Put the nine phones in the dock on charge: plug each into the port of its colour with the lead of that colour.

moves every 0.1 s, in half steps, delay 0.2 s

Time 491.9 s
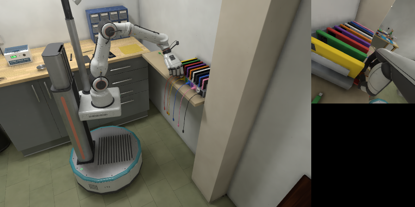C538 R540704587518598504543496410001t523550655i527581657m509564589r486561579l469559572e425608566

hold
hold
hold
R500498498
R500498498500504500500
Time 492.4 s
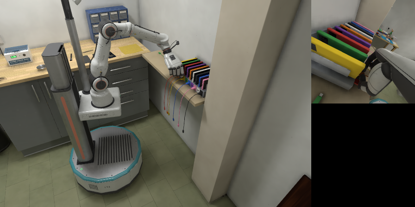C538 R541704587518598504543496410001t523550655i527581657m509564589r486561579l469559572e425608566

R500498498500508500500
R500498498500508500500
R500498498500508500500
R500498498500506500500
Rt504513494
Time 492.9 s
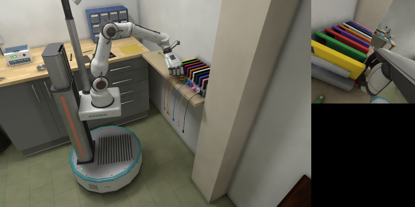C538 R541704586518598503539496408001t523550655i527581657m509564589r486561579l469559572e426609567

hold
hold
R502500498
hold
R502498496
R502498496
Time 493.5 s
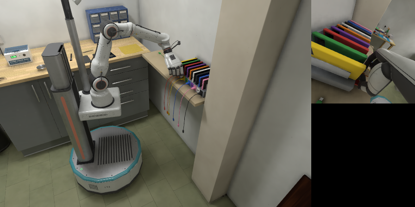C538 R541704586518598503537496407001t523550655i527581657m509564589r486561579l469559572e427609567

hold
R500500498
hold
hold
hold
